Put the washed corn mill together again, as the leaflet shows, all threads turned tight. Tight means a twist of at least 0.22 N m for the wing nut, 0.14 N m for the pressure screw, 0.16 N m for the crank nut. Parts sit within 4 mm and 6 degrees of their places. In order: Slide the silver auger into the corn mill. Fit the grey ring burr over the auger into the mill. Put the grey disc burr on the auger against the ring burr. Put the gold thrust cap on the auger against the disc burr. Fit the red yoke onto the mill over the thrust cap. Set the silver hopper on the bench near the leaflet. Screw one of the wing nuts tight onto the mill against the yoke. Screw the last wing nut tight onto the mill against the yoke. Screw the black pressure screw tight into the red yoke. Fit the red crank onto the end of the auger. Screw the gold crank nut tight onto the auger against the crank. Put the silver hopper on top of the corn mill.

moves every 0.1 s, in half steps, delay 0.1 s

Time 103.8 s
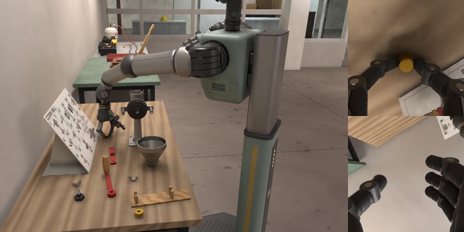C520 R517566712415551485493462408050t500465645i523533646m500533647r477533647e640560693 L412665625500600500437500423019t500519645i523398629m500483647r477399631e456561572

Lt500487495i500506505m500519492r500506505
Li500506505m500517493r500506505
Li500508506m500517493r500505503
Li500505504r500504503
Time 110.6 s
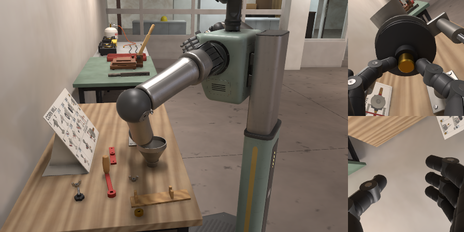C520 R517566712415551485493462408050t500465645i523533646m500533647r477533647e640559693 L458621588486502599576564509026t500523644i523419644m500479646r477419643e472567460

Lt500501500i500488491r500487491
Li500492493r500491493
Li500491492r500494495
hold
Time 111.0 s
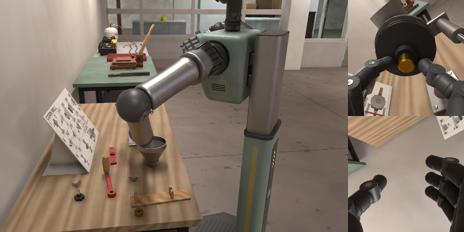C520 R517566712415551485493462408050t500465645i523533646m500533647r477533647e640559693 L458621588486502599576564509031t500525645i523405635m500476647r477401632e472567460

hold
L502498484i500496496r500499499
L505498466i500496496
L509498455
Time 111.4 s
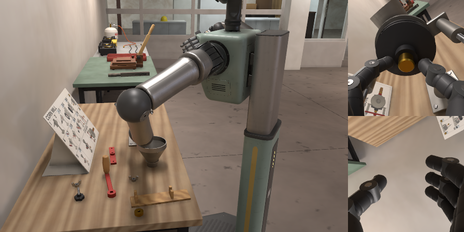C520 R517566712415551485493462408050t500465645i523533646m500533647r477533647e640559693 L458621587486502599576564509031t500525645i523400632m500476647r477398630e473566459

L509498453i500496496
L507498467
L502496484
L493492491
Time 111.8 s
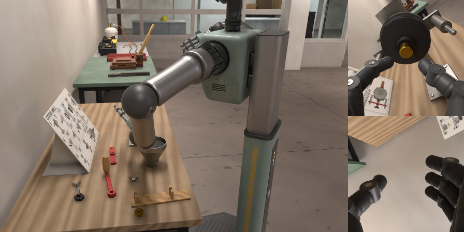C520 R517565712415551485493462408050t500465645i523533646m500533647r477533647e640559693 L460620578486502599576564509031t500525645i523400632m500476647r477398629e477562455

L487488490498500500500
L491490493
hold
hold
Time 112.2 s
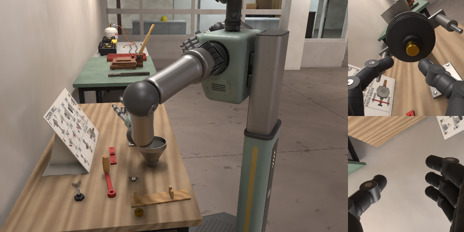C520 R517566712415551485493462408050t500465645i523533646m500533647r477533647e640559693 L457619576486503599577564509031t500525645i523400632m500476647r477398629e479559453

L500500498
Lt500501500i500498498m500499500
Lt500508503i500501501m500493502r500504503
Lt500524505i500510507m500477504r500513510
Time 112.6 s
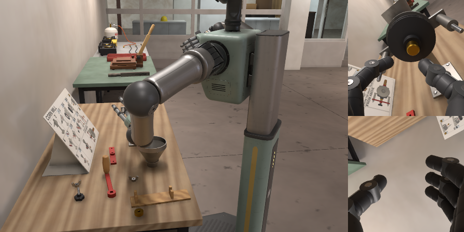C520 R517566712415551485493462408050t500465645i523533646m500533647r477533647e640559693 L457619576486503599577564509032t500526645i523401632m500476647r477398629e479559453

Lt500540503i500519512m500465503r500522515
Lt500540499i500519511m500458498r500524514
Lt500533495i500517508
Li500510504m500482496
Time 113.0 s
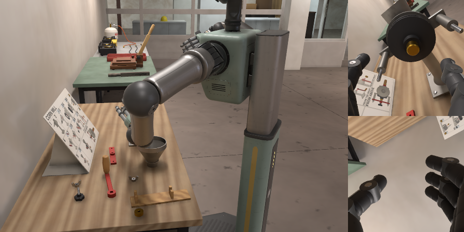C520 R517566712415551485493462408050t500465645i523533646m500533647r477533647e640559693 L457619576486503599577564509107t500562649i523419644m500438650r477420644e479559453

Li500505502
hold
L500500498t500500499i500502500m500501499r500503500
L491502495498502502500t500496500i500506500m500505500r500506501
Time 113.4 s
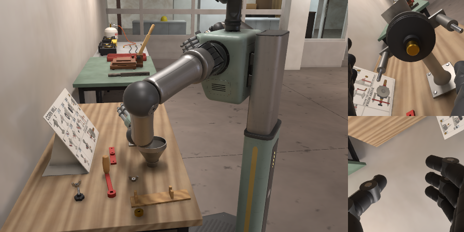C520 R517566712415551485493462408050t500465645i523533646m500533647r477533647e640559693 L457619576486503599577564509126t500575645i523426647m500426647r477425646e479559453

L479506491495506505500t500492500i500509500m500508500r500509500
L468504487490514511500t500490500i500510500m500510500r500510500
L462500482486524514500t500490500i500510500m500511500r500511500
L459498479483530520500t500492500i500510500m500511500r500511500
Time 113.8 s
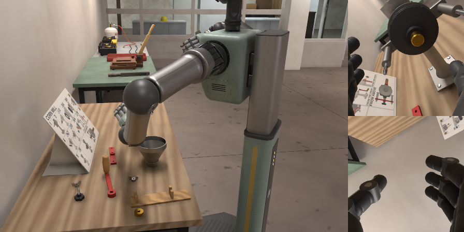C520 R517566712415551485493462408050t500465645i523533646m500533647r477533647e640559693 L452620574494508599573568499112t500566645i523436647m500436647r477436647e479558453

L457498477482532526500t500493500i500511500m500511500r500511500
L461500480483534530500t500494500i500511500m500511500r500511500
L462500482485534532500t500494499i500511500m500511500r500511500
L464502484485534534500t500493499i500511500m500511500r500512500
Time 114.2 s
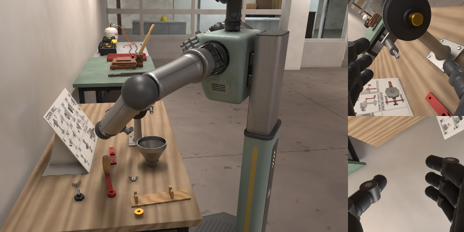C520 R517566712415551486493462408050t500465645i523533646m500533647r477533647e640559693 L443621570515521597555580474091t500558646i523449647m500450647r477449647e478555453

L468506485487532534500t500492499i500512500m500511500r500512500
L472506487489532535500t500491500i500512500m500511500r500512500
L474506488488532537500t500490500i500512500m500512500r500511500e459494530
L475508490488532537500t500490500i500505500m500505500r500505500
